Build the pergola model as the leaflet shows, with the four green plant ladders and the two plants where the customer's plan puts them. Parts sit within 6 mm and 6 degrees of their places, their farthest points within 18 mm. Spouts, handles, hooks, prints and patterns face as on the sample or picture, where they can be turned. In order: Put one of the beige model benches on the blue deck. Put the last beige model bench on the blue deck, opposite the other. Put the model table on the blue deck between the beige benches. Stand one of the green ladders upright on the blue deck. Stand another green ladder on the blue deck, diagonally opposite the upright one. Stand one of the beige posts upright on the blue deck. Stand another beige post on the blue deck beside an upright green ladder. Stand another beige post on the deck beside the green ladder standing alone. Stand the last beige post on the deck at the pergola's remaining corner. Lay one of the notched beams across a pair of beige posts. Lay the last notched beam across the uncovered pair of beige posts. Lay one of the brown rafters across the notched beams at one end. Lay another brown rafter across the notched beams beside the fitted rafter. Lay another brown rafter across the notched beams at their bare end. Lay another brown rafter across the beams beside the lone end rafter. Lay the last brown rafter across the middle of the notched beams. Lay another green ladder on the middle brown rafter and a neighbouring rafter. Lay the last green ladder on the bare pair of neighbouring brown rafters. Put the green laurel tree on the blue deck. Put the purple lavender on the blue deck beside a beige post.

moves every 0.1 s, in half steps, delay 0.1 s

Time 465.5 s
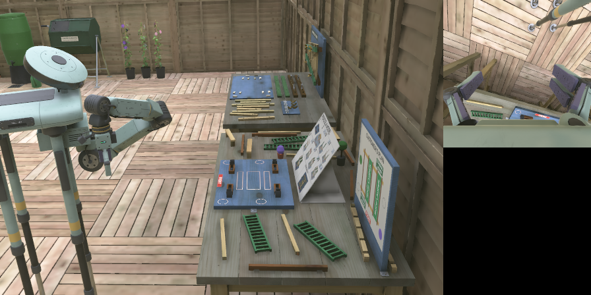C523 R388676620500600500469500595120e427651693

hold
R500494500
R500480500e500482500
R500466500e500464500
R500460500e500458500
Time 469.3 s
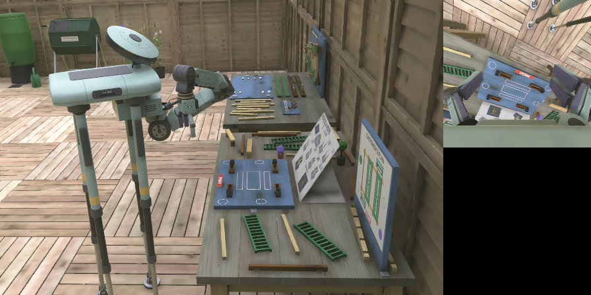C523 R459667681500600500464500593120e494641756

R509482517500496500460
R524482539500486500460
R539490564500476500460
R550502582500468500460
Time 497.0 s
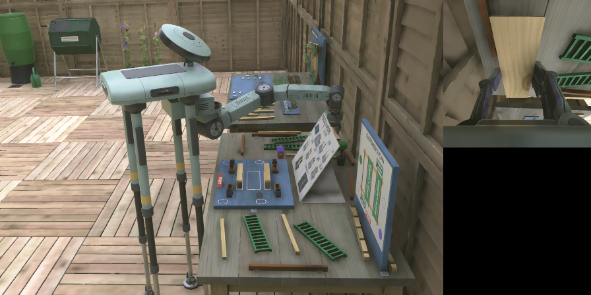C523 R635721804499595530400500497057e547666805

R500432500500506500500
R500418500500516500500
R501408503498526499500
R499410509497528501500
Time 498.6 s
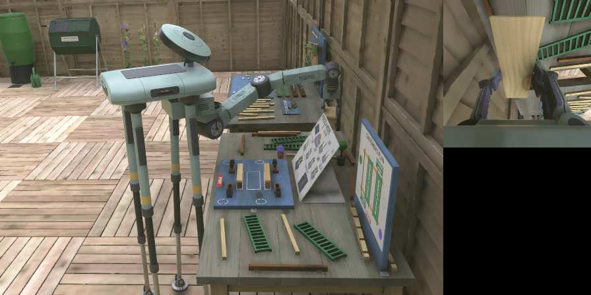C523 R634694812506596528403499523057e543655805

B464497506
B452496508
B445495509
B443494510
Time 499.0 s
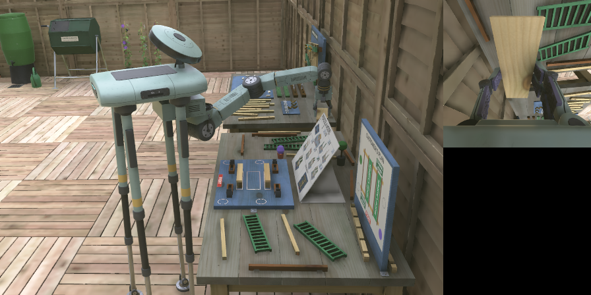C523 R620694809505596528402499521057e529655801

B444494509
B449495509
B460497507
B472498505
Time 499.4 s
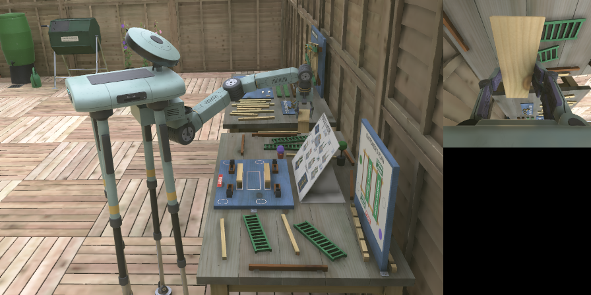C523 R596693803505596529402500518057e505655792

B487499502
B497498501
B499496501
B496493503
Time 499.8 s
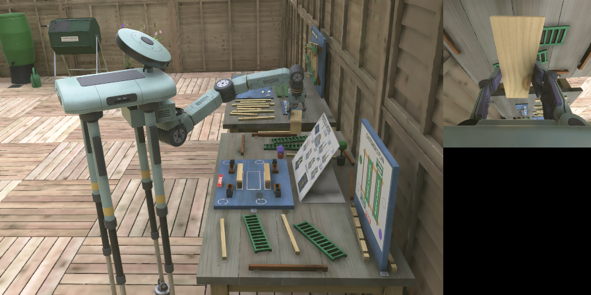C523 R588694801505596528402500517057e497655790

B492490504
B488487505
B486484506
B484481508
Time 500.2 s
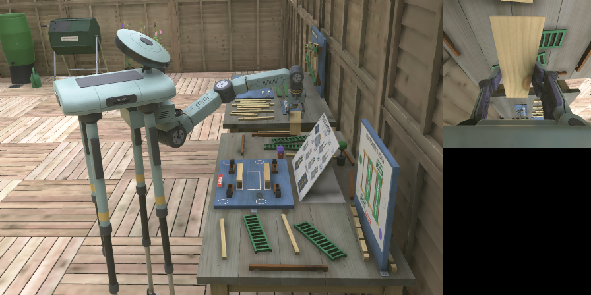C523 R586694798504596528401499516057e496655786

B482477509
B479474510
B477472511
B476470512
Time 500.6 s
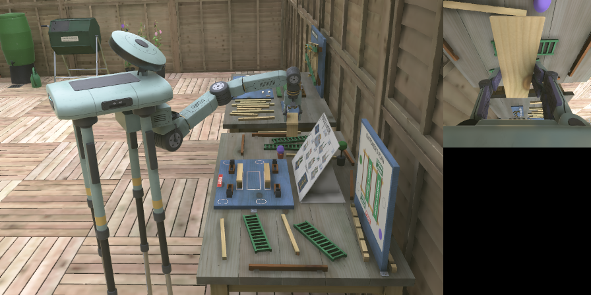C523 R581694792503596528401499514057e491655777

B475468513
B473466514
B471463515
B469461515
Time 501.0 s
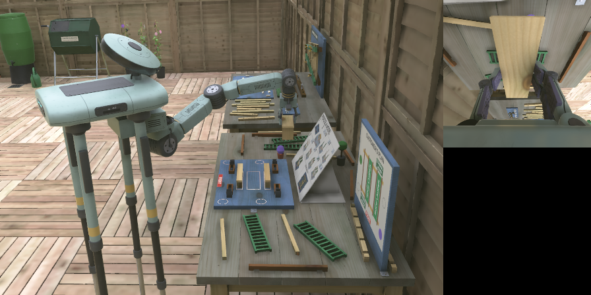C523 R573694782502596529400499510057e484655763

B468460515
B467459516
B467458517
B466457518
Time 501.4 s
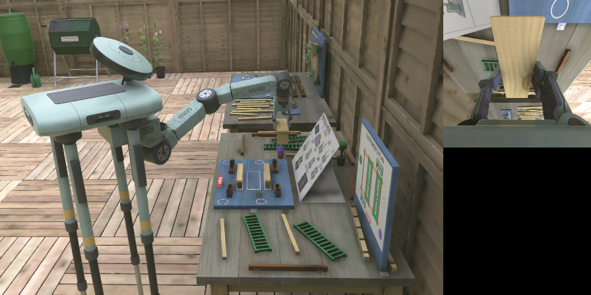C523 R565694769501596529400499505057e476655746

B465456518
B464455518
B464455517
B464454518
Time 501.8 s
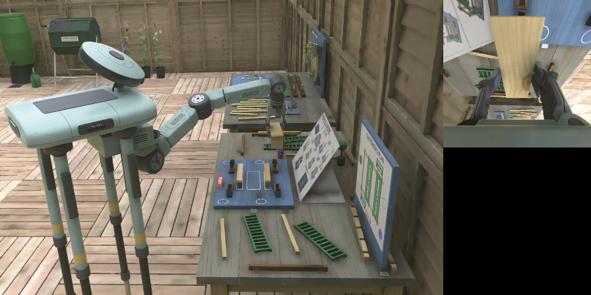C523 R555694755499596529400499499057e468655727

B465456518
B466457517
B467458517
B467458517
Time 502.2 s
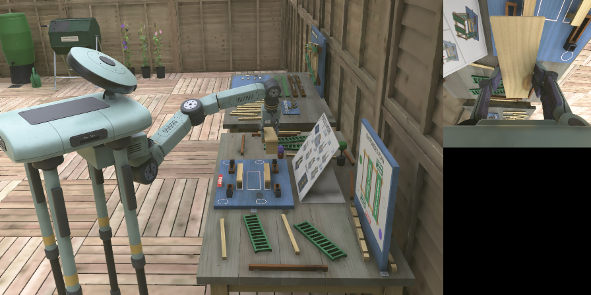C523 R547694739498596529400499494057e461655706

B467458516
B468460515
B470462515
B471463515
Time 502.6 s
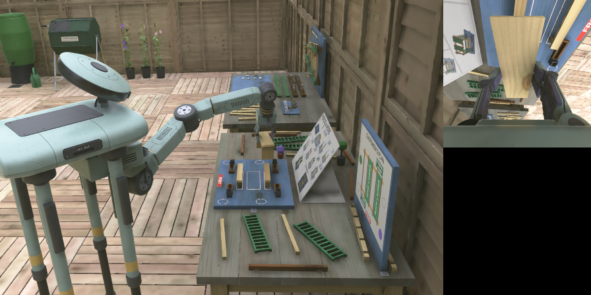C523 R540694724496596529401500489057e457655688

B472466514
B474468513
B476470512
B479473511
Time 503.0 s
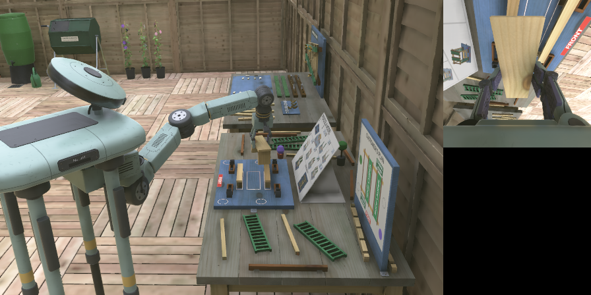C523 R535694712495596528401499484057e453655672

B481476509
B483478508
B484481508
B487484507
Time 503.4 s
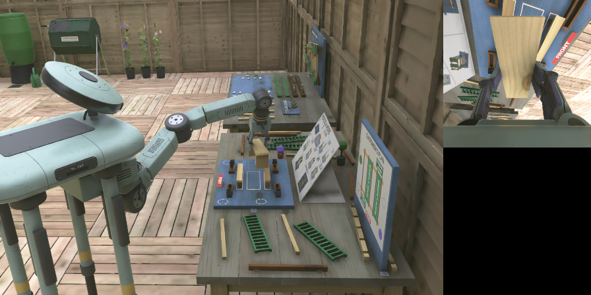C523 R532694703494596528402499481057e451655660

B490487505
B492491504
B495494502
B497497501
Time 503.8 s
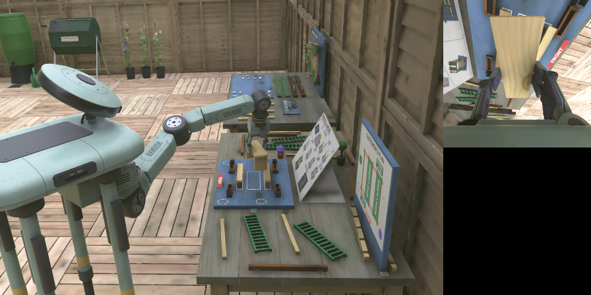C523 R530694698494596528402499480057e450655654

hold
hold
hold
hold
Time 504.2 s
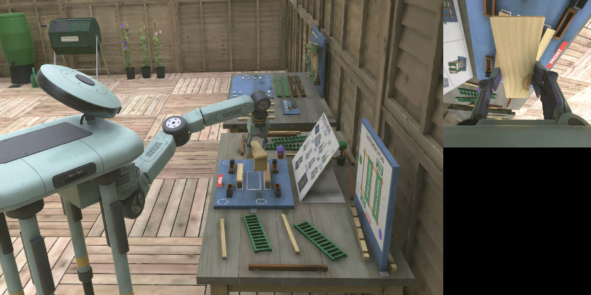C523 R529694698494596528402499480057e449655653

R499488502
R495480504500504500500
R488486516500510500500
R480502528502516501500
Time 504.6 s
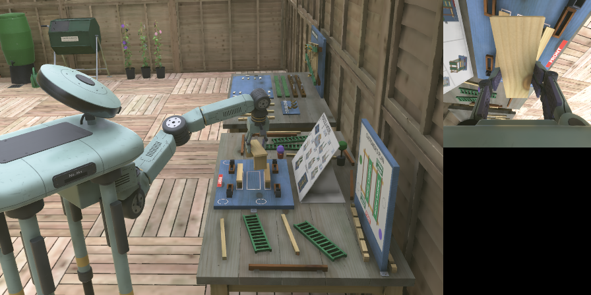C523 R529692698494596528402499481057e449654653

R483534525503522499500
R492560514503528499500
R498572503500524500500
R501568498500518500500
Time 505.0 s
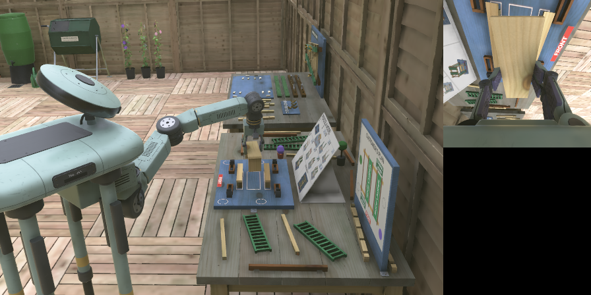C523 R526699703499595530400500497057e442656657

R502552497
R501528498
R499514497
R500504500
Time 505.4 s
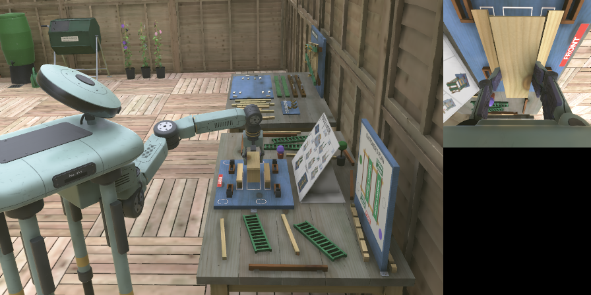C523 R526710702501595530400500505057e439661660

R500500500
hold
hold
hold
R500504500501502498500
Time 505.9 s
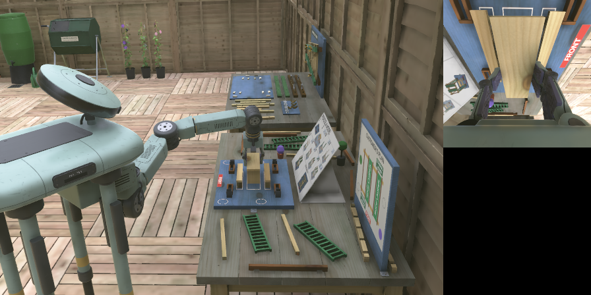C523 R526711702501595530400500505057e439662660

R500510500
R498514499
R500514500
R500514500
